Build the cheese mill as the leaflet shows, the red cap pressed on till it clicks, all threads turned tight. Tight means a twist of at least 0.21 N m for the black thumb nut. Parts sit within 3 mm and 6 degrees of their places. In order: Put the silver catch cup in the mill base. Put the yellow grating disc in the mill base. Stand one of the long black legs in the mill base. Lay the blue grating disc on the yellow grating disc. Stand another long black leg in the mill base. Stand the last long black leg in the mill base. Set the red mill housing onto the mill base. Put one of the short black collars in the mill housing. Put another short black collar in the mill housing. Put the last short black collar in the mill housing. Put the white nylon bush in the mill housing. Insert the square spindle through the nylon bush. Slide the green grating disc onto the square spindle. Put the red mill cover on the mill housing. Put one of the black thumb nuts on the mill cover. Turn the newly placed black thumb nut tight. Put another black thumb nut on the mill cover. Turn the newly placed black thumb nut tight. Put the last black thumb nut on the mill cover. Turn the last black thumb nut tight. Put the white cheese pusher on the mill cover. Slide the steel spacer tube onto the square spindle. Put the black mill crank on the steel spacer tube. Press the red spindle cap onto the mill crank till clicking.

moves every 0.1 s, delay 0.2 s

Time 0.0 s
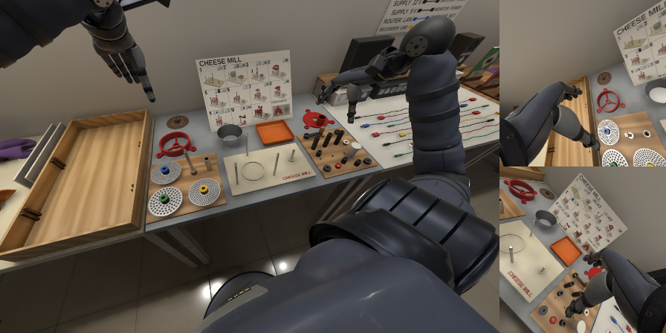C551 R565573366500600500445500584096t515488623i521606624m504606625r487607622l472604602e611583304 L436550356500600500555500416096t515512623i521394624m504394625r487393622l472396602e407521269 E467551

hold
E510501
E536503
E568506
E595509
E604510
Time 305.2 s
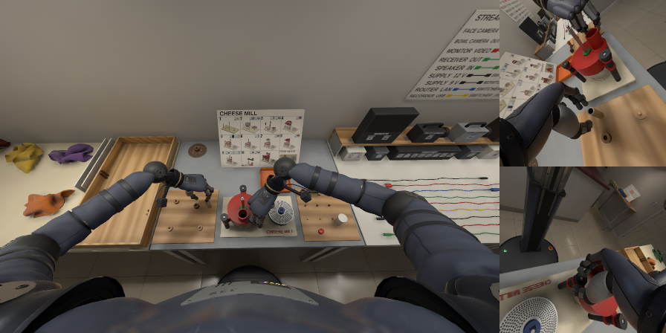C554 R513657308499600501446500416027t517527624i524569625m506569625r490543556l478541551e590597296 L451663330500600500402500481029t515476624i524431625m507431625r490460566l479461560e386598263 E500554

R500499500500461500500t500514497i499494499m500494498r500500497l500500498
Rt499513496i499494499m500494498
R500499499500506500500t499514496i499493499m500493498r500500497l500501498
R500499499500529500500r500501497l501501498
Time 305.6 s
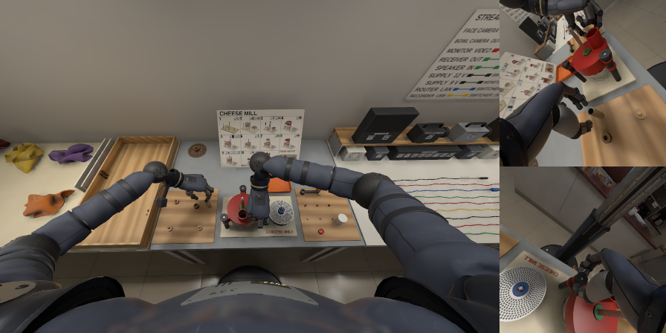C554 R513657308499600501508501400022t517530624i523567625m506567624r490541561l479540555e578595303 L451663330500600500402500481029t515476624i524431625m507431625r490460566l479461560e386598263 E500554

R500499499500545500500t500514496l501501498
R499499499499553501500t501515496m499492498r500501498l500501498
R499500500500556501500e542506470
R499500500500556501500t501513497i499495499m499494498r499501498l500501498
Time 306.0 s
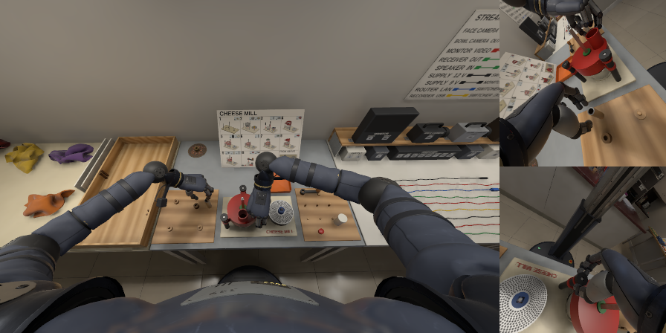C554 R513657308500600501461501408021t516530624i523566625m507567625r490541558l479541553e589598295 L451663330500600500402500481029t515476624i524431625m507431625r490460566l479461560e385598263 E500554

R499499500500555501500m500494498
R499500501500555501500t500513496r499501499
R499500501500554501500e520514458
R499500501500553501500e508524452
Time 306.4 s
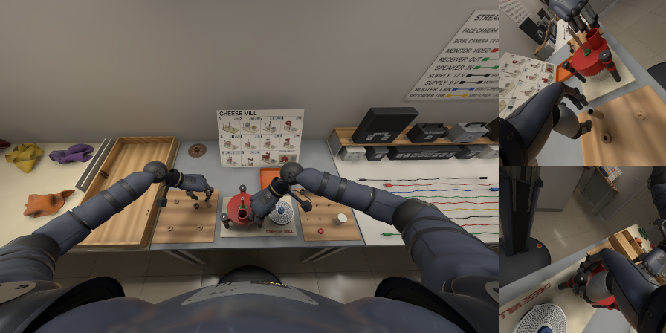C554 R513657308500600500405500468021t517530624i523566625m506567625r490542556l478542551e605600280 L451663330500600500402500481029t515476624i524431625m507431625r490460566l479461560e385598264 E500554

R499500502499553500500t500512497r500501500
R499500502500553500500
R499500502500555499500
R499500503500556499500t500512497i500496499m500495499
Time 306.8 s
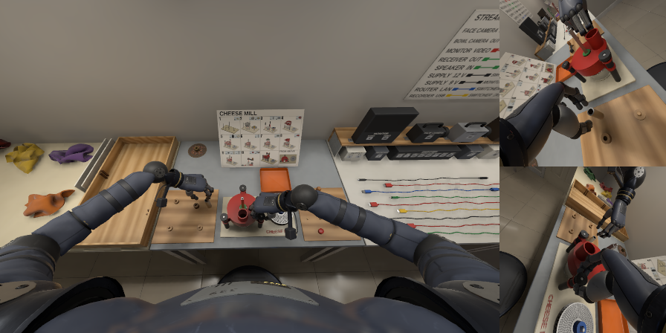C554 R513657307499600499411499545022t517530624i524566625m506567625r490543556l478542551e606611260 L451663330500600500402500481029t515476624i524431625m507431625r490460566l479461560e385598264 E500554

R500500503500556499500t500511497
R501500502500552499500t500507498i500498499m500498499
R501500502500542499500t500502500i499500500m500500499
R500500502500524498500t501500500i499501500m500501500
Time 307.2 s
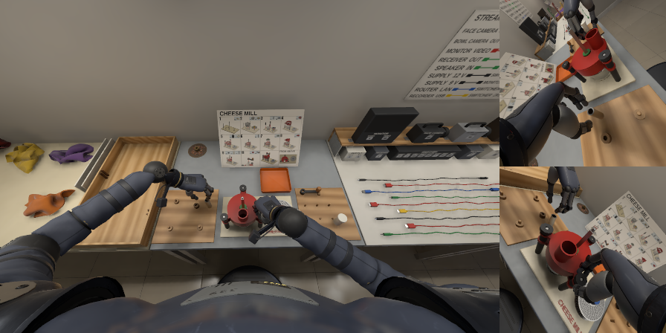C554 R513657308498600500472500596022t516529625i524565625m507566625r490543556l478542551e585626241 L451663330500600500402500481029t515476624i524431625m507431625r490460566l479461560e386598264 E500554

R500500501500498498500t501499500i499503500m500503500
R501501500500475499500t502499499i500504500m500504500
R501502500500458499500m500503500
R500501500500448499500t500499499m500501500
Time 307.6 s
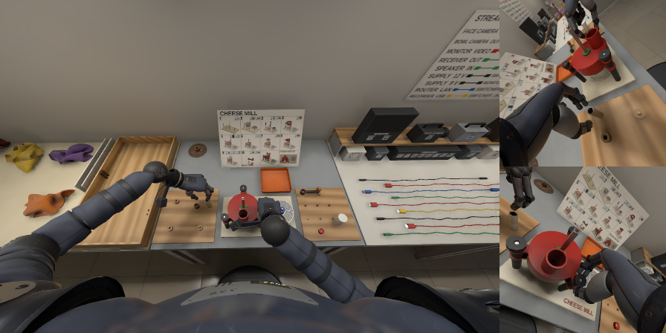C554 R513657308499600501491499600027t516525625i523567625m507568625r490543556l478542551e584626239 L451663330500600500402500481029t515476624i524431625m507431625r490460566l479461560e386598264 E500554

R500501500500444500500
R501501500499444500500
R501500500499445500500t499499500r500500503l500499501
R501500500499446500500r500497506l501498505
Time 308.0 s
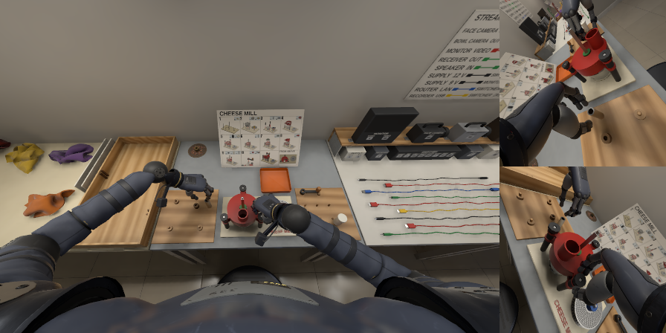C554 R513657308500600501425499566030t517524624i523570625m507570625r490543556l478542551e604613258 L451663330500600500402500481029t515476624i524431625m507431625r490460566l479461560e385598263 E500554

R501501500499446500500t499499500r500499504l500498504
R501500500499446500500i500501500r500498506l500499503
R500500499499445500500t499500500r500499505l501498503
R499501498499444500500m500502501r500498503
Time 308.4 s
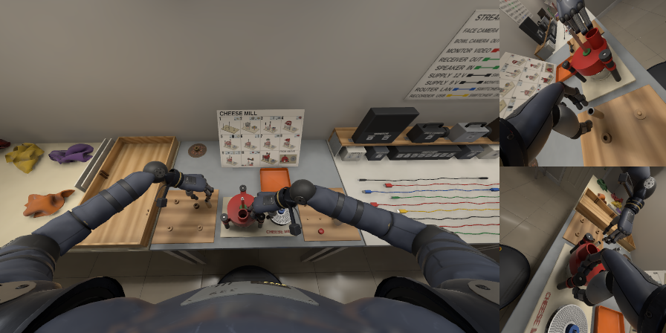C554 R513657308500600501400500492031t516523624i523570625m506569625r490541561l478540555e606601279 L451663330500600500402500481029t515476624i524431625m507431625r490460566l479461560e385598263 E500554

R499500499500444500500r500500502l501499502
R499499500500443499500l500500501
R500499500500443499500
R500499500499446499500l500501501
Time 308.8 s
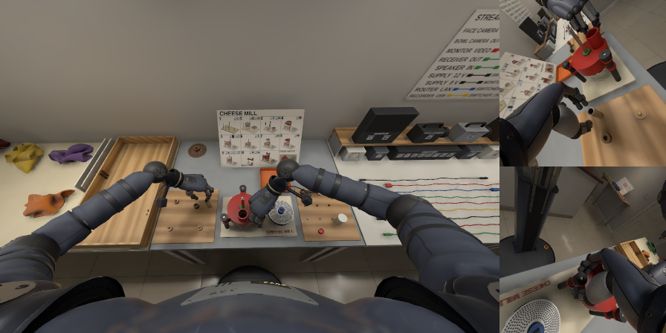C554 R513657308499600501439500421032t515523624i523571625m506570626r490540565l479538557e592598294 L451663330500600500402500481029t515476624i524431625m507431625r490460566l479461560e386598263 E500554

R500500500499457498500
R500499500500469498500l500501501
R501499500500483499500l500500501
hold
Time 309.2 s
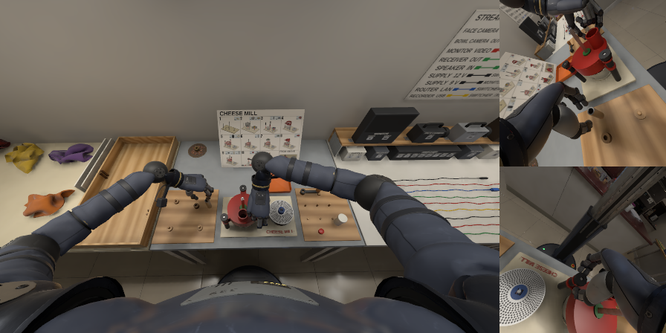C554 R513657308499600500505500400032t515523624i523571625m506571626r490540566l479539558e578595303 L451663330500600500402500481029t515476624i524431625m507431625r490460566l479461560e386598263 E500554

hold
hold
R500500499t500504500i500496500m500494499
R500500498t500510500i500490500
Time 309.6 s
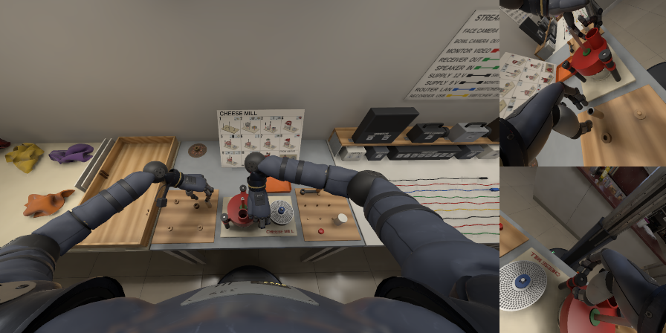C554 R513657308499600500514500401032t515523624i523571625m506571626r490540566l478539559e576594303 L451663330500600500402500481029t515476624i524431625m507431625r490460566l479461560e385598263 E500554

Rm500495500
Rt500500501i500495500m500501500
Rt500504499i500499499m500498499
R500501500500502500500t501515495i499494498m500493497r500500498l501501498
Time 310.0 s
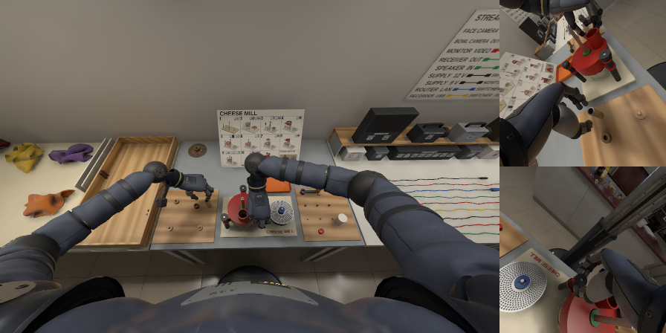C554 R513657308500600500514500401023t515528625i524564626m506566626r490540566l478539559e577595303 L451663330500600500402500481029t515476624i524431625m507431625r490460566l479461560e386598263 E500554

R500500500500509500500t502524491i498490496m500489495r500500497
R500500499500517500500t502525491i498488496m499488496l501501497
R500500499500528501500i498488496m499487495r500500497
R500499499500537501500r500500497l500500498
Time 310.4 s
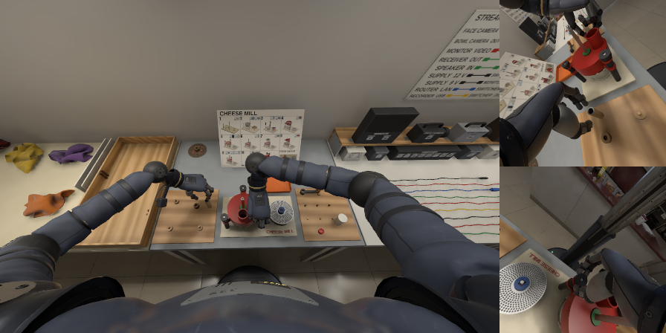C554 R513657308500600500505500400020t515529624i524563625m507566625r490540564l479540557e579595302 L451663330500600500402500481029t515476624i524431625m507431625r490460566l479461560e386598263 E500554

R500499499500541500500t503524491l500500498
R500500500500541500500r500500497l500500498
R500500500500541501500e531503477
R500499501500541501500t506524491r500501497l500501498
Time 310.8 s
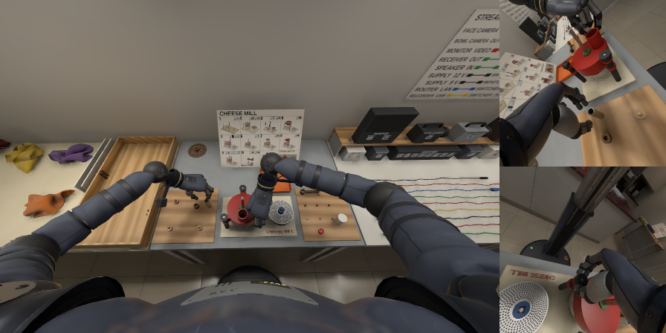C554 R513657307500600500452500412020t513530624i524562625m506566625r490540561l479540555e591599293 L451663330500600500402500481029t515476624i524431625m507431625r490460566l479461560e385598263 E500554

R500500501500541500500
R500500501500540500500
R500499502500533501500t508524492m499485495r500501498l500501498
R500499502500524501500
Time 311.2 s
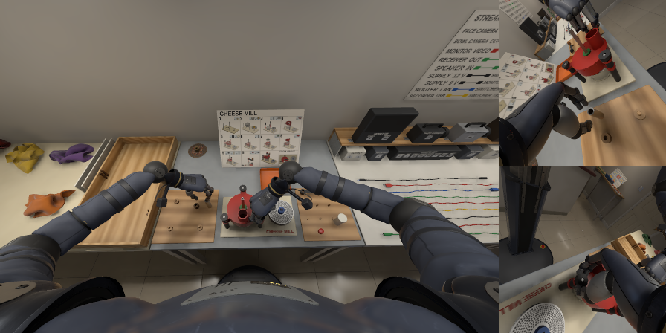C554 R513657307500600500410500456020t512530624i524562625m507567625r490541558l478541553e603600283 L451663330500600500402500481029t515476624i524431625m507431625r490460566l479461560e385598264 E500554

R500499503501513500500
Rt511524492m499484494r499502499
hold
Rt513524491
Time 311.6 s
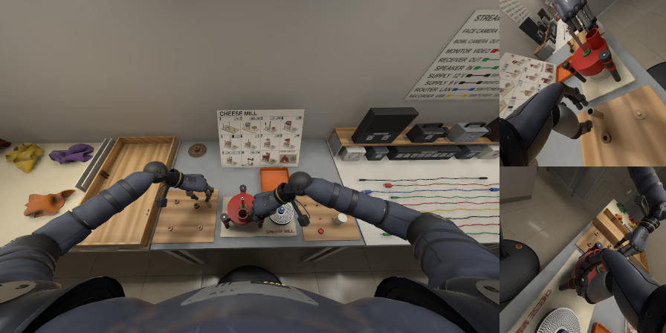C554 R513657307499600500401499483020t510530624i524562625m507568626r490542556l478542551e607601278 L451663330500600500402500481029t515476624i524431625m507431625r490460566l479461560e386598264 E500554

R500500503500501500500
R501500502500505500500
R501500502500511499500
R500500502500517499500
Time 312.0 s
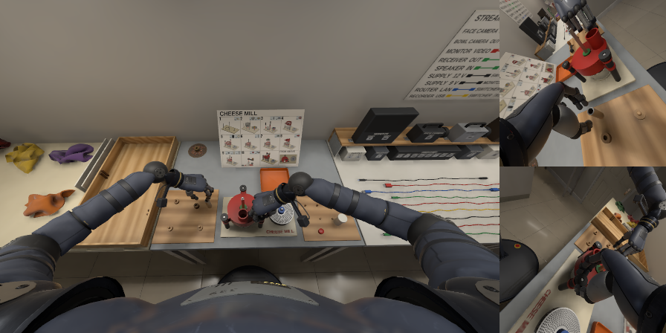C554 R513657307499600500401499485020t514530624i524563625m507567626r489543556l478542551e607601277 L451663330500600500402500481029t515476624i524431625m507431625r490460566l479461560e386598264 E500554

R501500503500520500500
R501500503500519500500
R501500503500514499500
R501500503500508499500
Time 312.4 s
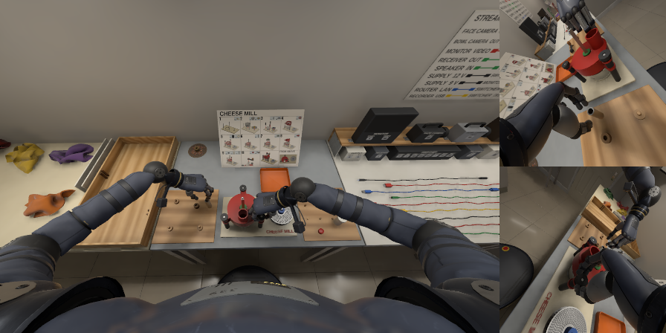C554 R513657307498600500400498509020t515530624i524563625m507567626r489543556l478542551e609603272 L451663330500600500402500481029t515476624i524431625m507431625r490460566l479461560e386598264 E500554

Rt511524491m498483493
hold
hold
R500500501500500500500
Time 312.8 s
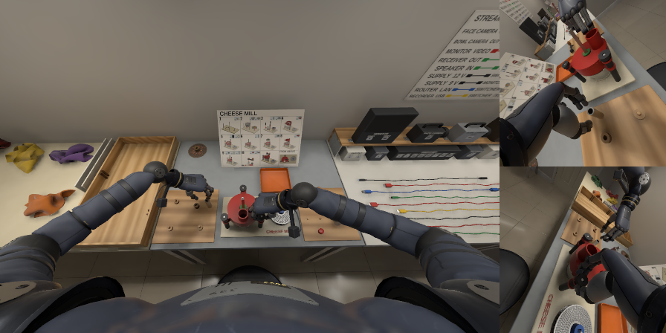C554 R513657307499600500402499518020t513530624i524562625m507568626r489543556l478542551e609604271 L451663330500600500402500481029t515476624i524431625m507431625r490460566l479461560e386598264 E500554

hold
Rt512524491
hold
R500500500500500500500
hold
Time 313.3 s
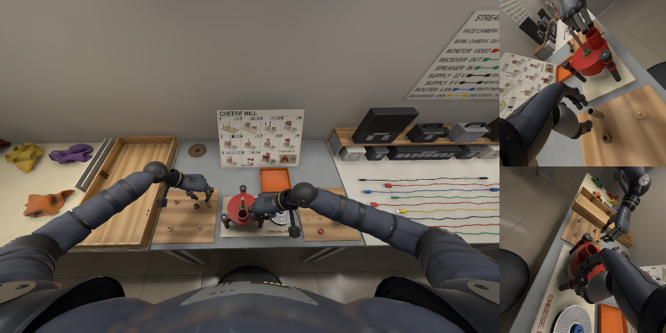C554 R513657307498600500402499517020t514530624i524562625m506567626r489543556l478542551e609604271 L451663330500600500402500481029t515476624i524431625m507431625r490460566l479461560e386598263 E500554

hold
hold
Rt508518495i498492498m499488496
R501500502500502499500t502505499i499498499m500496499
R501500503501503499500t500499500i500501500m500501500
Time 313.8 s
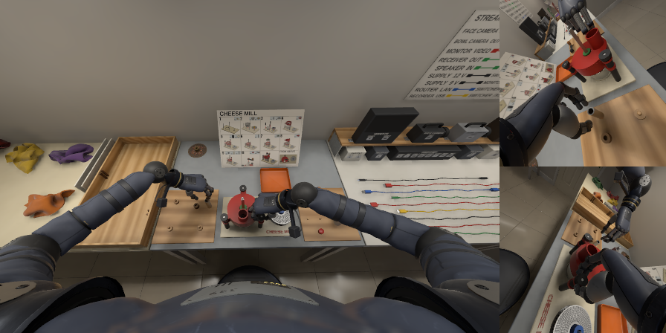C554 R513657307498600500401498517020t515530624i524562625m506568626r489543556l478542551e609604271 L451663330500600500402500481029t515476624i524431625m507431625r490460566l479461560e386598263 E500554

R502500503t500498500i500502500m500502500
Rt501497500i500503500m500503500
Rt501495500i500505500m500504500
Ri499505500r500499502l500499501
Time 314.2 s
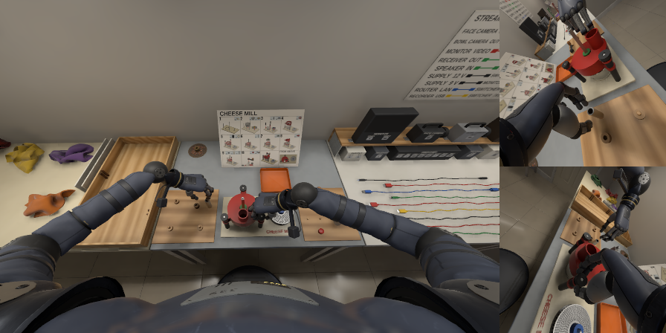C554 R513657307499600500402499519026t515527624i525566625m506570626r489543556l478542551e609604271 L451663330500600500402500481029t515476624i524431625m507431625r490460566l479461560e386598264 E500554

Ri498504500m500500499r500498506l501498505
Rr500498504l501498504
Rr500498506l501499506
Ri500499500m500499500r500499505
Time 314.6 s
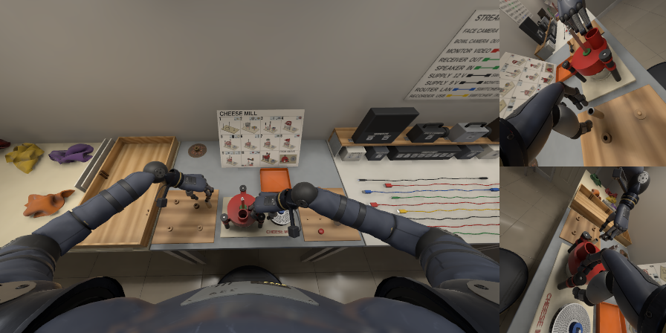C554 R513657308499600501402499519033t515523624i523571625m506572625r490541560l478540554e609604270 L451663330500600500402500481029t515476624i524431625m507431625r490460566l479461560e386598263 E500554

Rr500499505l500500504
Rr500500502
Rr500500501
hold
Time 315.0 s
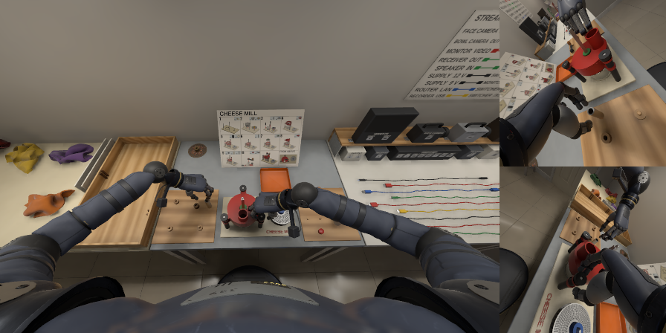C554 R513657308499600500402499519033t515523624i523570625m506571625r490540566l478539559e609604270 L451663330500600500402500481029t515476624i524431625m507431625r490460566l479461560e386598263 E500554

hold
R500489499t500495500i500506500m500505500
R503478500500499500500t500492500i500508500m500508500
R516476501500497500500m500507500
R532480502500495500500
R545487503500493500500
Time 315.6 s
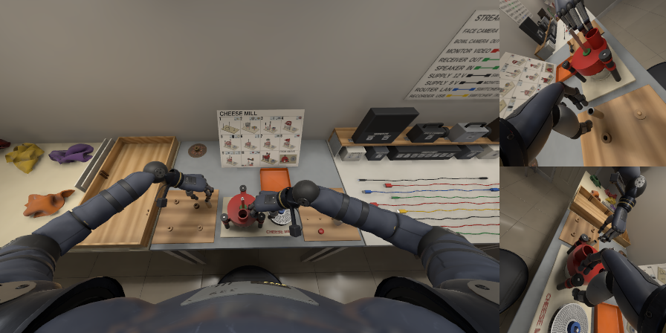C554 R515651308499600501402499518044t515518624i523576625m506577625r490540566l478539559e612600271 L451663330500600500402500481029t515476624i524431625m507431625r490460566l479461560e386598263 E500554

R552494503500492500500
R554499503500492500500
R553502503499492500500
R553504503499492500500
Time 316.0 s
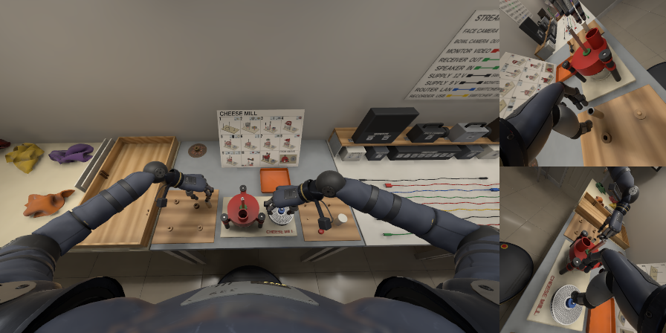C554 R534646309499600501400499507048t515515624i523578625m506579625r490540566l478539559e626587265 L451663330500600500402500481029t515476624i524431625m507431625r490460566l479461560e385598263 E500554

R553504503500492500500
R553506503500492499500
R553508503500491499500
R552510503500491500500
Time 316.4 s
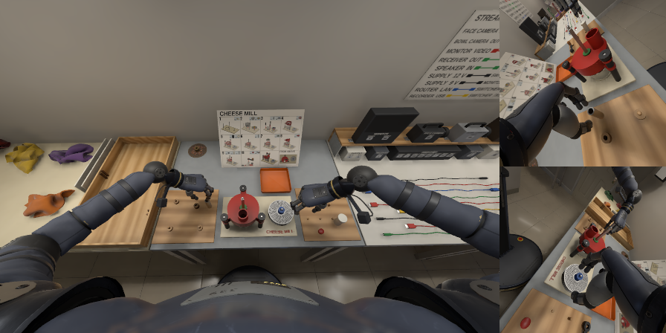C554 R558648310499600501400499496048t515515624i523578625m506579625r490540566l478539559e633576257 L451663330500600500402500481029t515476624i524431625m507431625r490460566l479461560e386598263 E500554

R552512503500492500500
R551515503500492499500
R548519503500492499500
R540524503500493500500
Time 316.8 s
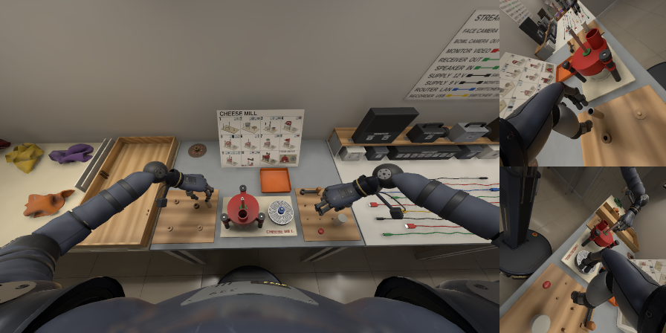C554 R581653312499600501401499483048t515515624i523578625m506579625r490540566l478539559e635573254 L451663330500600500402500481029t515476624i524431625m507431625r490460566l479461560e386598263 E500554

R532527502500495500500
R519524501500497499500
R508518500
R502509500
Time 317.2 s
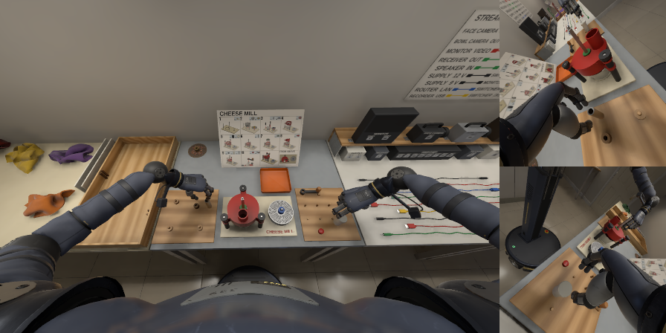C554 R597663313498600501403498475048t515515624i523578625m506579625r490540566l478539559e633578256 L451663330500600500402500481029t515476624i524431625m507431625r490460566l479461560e385598263 E500554

hold
hold
hold
R500510499
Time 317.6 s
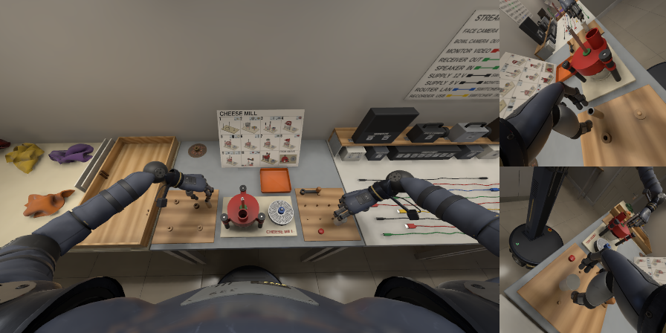C554 R598666313499600501403499474048t515515624i523578625m506579625r490540566l478539559e632579256 L451663330500600500402500481029t515476624i524431625m507431625r490460566l479461560e386598263 E500554

R499519498t500505500i500496500m500496500
R499519498t500506500i500495500m500495500
R500514500i500495500m500495500e496505505
R500508500t500504500i500495500m500495500
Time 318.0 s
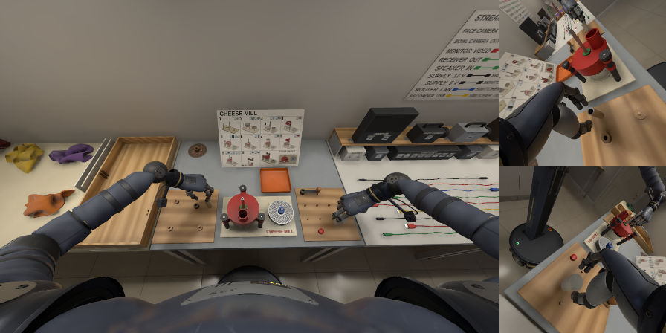C554 R598671312499600500403499474044t515517624i523576625m506577625r490540566l478539559e630583257 L451663330500600500402500481029t515476624i524431625m507431625r490460566l479461560e386598263 E500554

Rt500503500i500495500m500495500
Rt500503500i500495500m500495500
Rt500499500i500498500m500495500
Rt500503500m500499500
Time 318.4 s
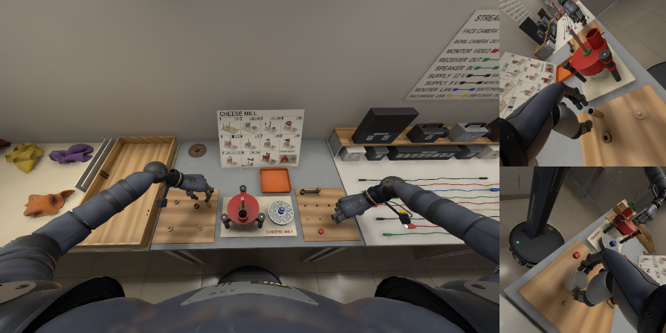C554 R598675312499600501403499474034t515521624i523571626m506571625r490540566l478539559e630583258 L451663330500600500402500481029t515476624i524431625m507431625r490460566l479461560e386598263 E500554

Rt501509499i500497499m500498499r500500499l501500499
R500498500t501512498i500495499m500497499r500500497l501500497
R499489500m500496498
R497478499500499500500t500511498i499493499m500494498r500500497
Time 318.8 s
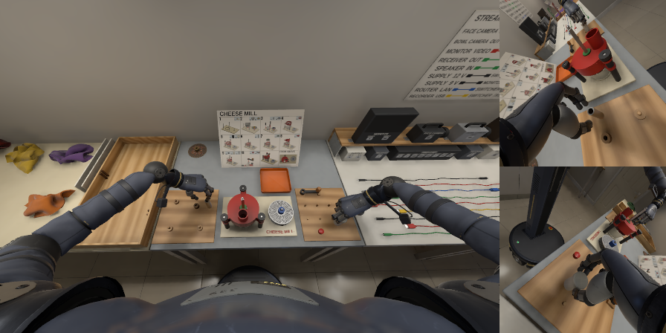C554 R598674312499600501403500474032t515523625i524570625m506570626r490540565l479539558e630583258 L451663330500600500402500481029t515476624i524431625m507431625r490460566l479461560e386598263 E500554

R488467499500498499500r500500497l501501498
R476461498500497499500l501501498
R465462498501495498500t501512497m500494498r500500497l500500498
R458467497501494497500t501513497i499493498r500501497l500500498
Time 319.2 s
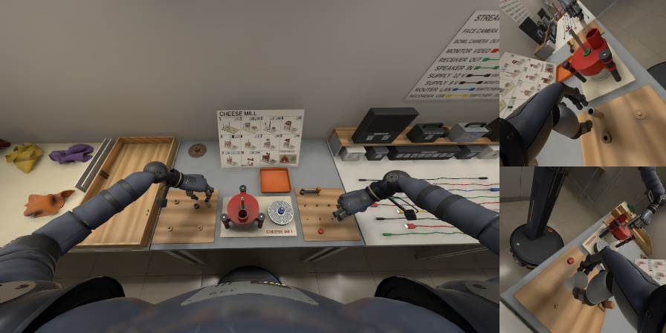C554 R593661312501600501404501471031t515523624i524569626m506569625r490540561l479540555e633576256 L451663330500600500402500481029t515476624i524431625m507431625r490460566l479461560e385598263 E500554

R454472497500494497500l500500498
R452475497500493498500m500493498r500501497l500501498
R451478497501493498500r500501498l500501498
R450480496501493498500t502514497
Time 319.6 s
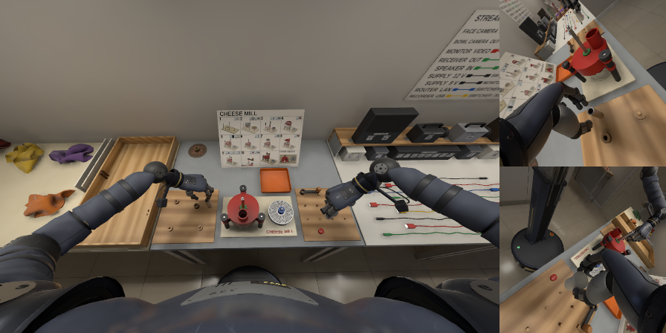C554 R574648311505600503408505462031t515523624i524569625m507569625r490541558l478540553e633576259 L451663330500600500402500481029t515476624i524431625m507431625r490460566l479461560e386598263 E500554

R449481496501493498500i499493498r500501499l500501499e484514527
R448482497502493497500i499492498r500501499
R448484497502493497500t501515497
R448486496502492498500r500501499
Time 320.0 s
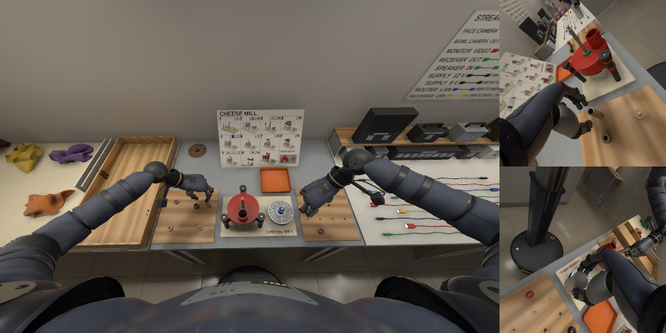C554 R551640309509599506413510453031t515523624i524569625m507569625r490542556l478542551e626582270 L451663330500600500402500481029t515476624i524431625m507431625r490460566l479461560e386598263 E500554

R448487497502492498500
R447488496502493497500
R447489496502493497500
R447491496502492498500
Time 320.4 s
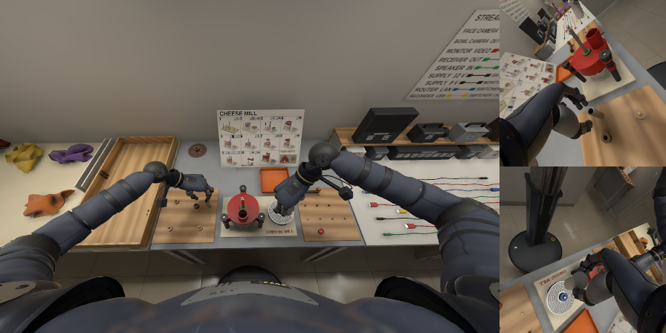C554 R529634308512599510419515443031t515523624i524569625m507569625r490543556l478542551e610590286 L451663330500600500402500481029t515476624i524431625m507431625r490460566l479461560e385598263 E500554

R447493496502492498500
R448495496502493498500
R453498497502494498500
R460502497502494498500
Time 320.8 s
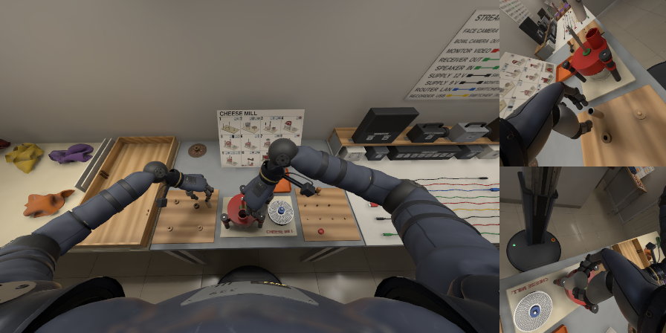C554 R506631306514598514427520435031t515523624i524569625m507569625r490543556l478542551e589594299 L451663330500600500402500481029t515476624i524431625m507431625r490460566l479461560e386598263 E500554

R474507497502496499500
R488510499
R497507499
hold
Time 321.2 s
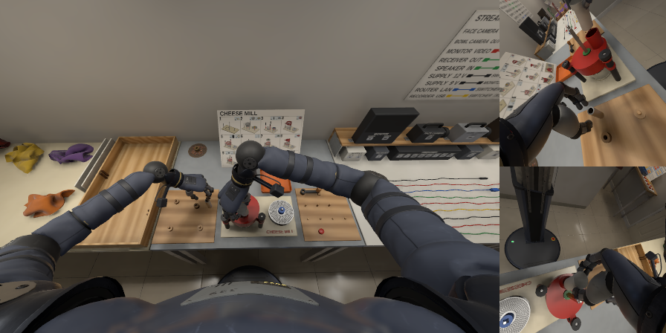C554 R494634305516597517431524431031t515523624i524569625m507569625r490543556l478542551e576595303 L451663330500600500402500481029t515476624i524431625m507431625r490460566l479461560e386598263 E500554

hold
hold
R499504501500499499500
R498507501500499498500
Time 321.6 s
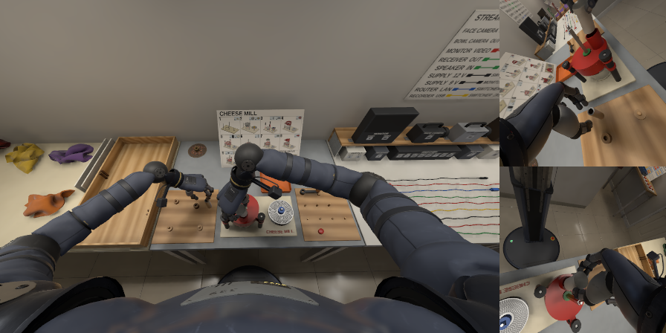C554 R493634305516597517431523431031t515523624i524569625m507569625r490543556l478542551e576595303 L451663330500600500402500481029t515476624i524431625m507431625r490460566l479461560e386598263 E500554

R498506499500500498500
R498502498499500500500t502515497m499493498
R501500501495500505500
R505500505491500509500
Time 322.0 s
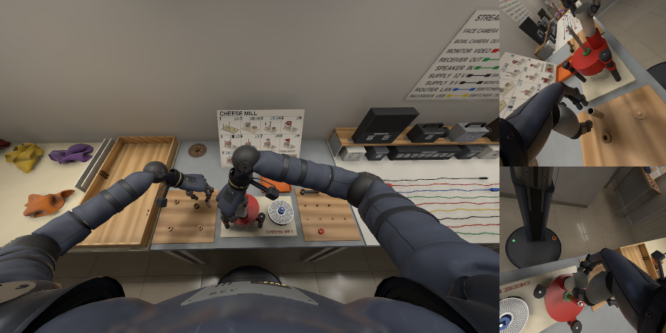C554 R492636305517597517432524431031t515523624i524569625m506569625r490543556l478542551e574596303 L451663330500600500402500481029t515476624i524431625m507431625r490460566l479461560e386598263 E500554

R508500507489500511500
R508501507490500511500
R506502505494500508500
R503502502497500504500
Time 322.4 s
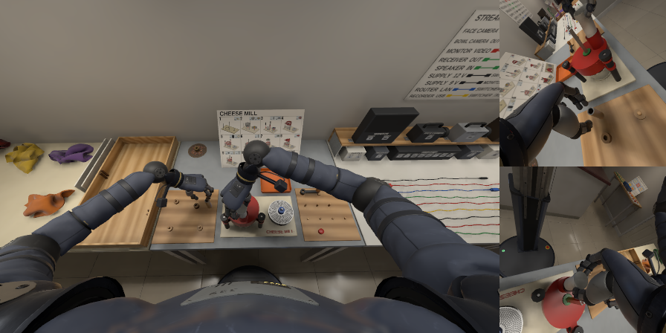C554 R494637307503600503430504429031t516523625i524569625m506569625r490543556l478542551e580598299 L451663330500600500402500481029t515476624i524431625m507431625r490460566l479461560e385598263 E500554

R501501500
hold
hold
hold
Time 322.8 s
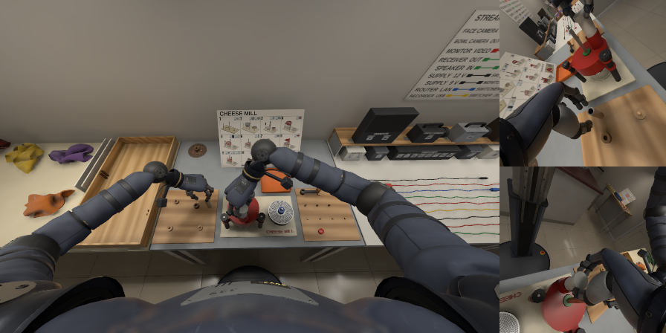C554 R495637308499600500430499429031t516523625i524569625m506569625r490543556l478542551e582599298 L451663330500600500402500481029t515476624i524431625m507431625r490460566l479461560e386598263 E500554

R500509500t501520495i498490498m500491497 L507505500
R499518500t502521494 L512511501
R498522500 L509518501
R499520500t501516496i499492498m500493498 L503521501t500496500i500504500m500503500
R500516500t500505499i500497499m500497499 L501520499t500495500m500504500
